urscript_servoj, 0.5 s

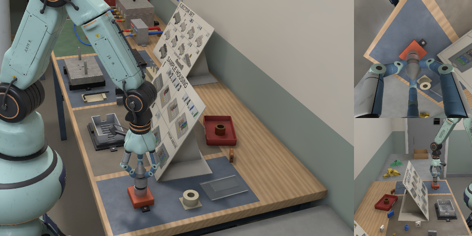R joints 30 15 129 7 32 -55, 309 -176 959, 0 2 -100, 94 34 0, 29, tips 0 -23 146, 20 11 146, -20 11 146. Torso joints 300. Base. Camera 120 -1218 1784, 23 82 -52, 97 -25 3
servoj([0.5170, 0.2552, 2.2531, 0.1300, 0.5581, -0.9676])
rq_move(202)
set_thumb([0.000, -0.023, 0.146])
set_index([0.020, 0.011, 0.146])
set_middle([-0.020, 0.011, 0.146])
set_torso([0.300])
set_base([0.000, 0.000, 0.0000])

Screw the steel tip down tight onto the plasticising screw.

servoj([0.5179, 0.2472, 2.2640, 0.1349, 0.5413, 0.1834])
rq_move(229)
set_thumb([0.000, -0.002, 0.136])
set_index([-0.008, -0.003, 0.129])
set_middle([0.007, -0.005, 0.129])
set_base([0.000, 0.000, 0.0001])
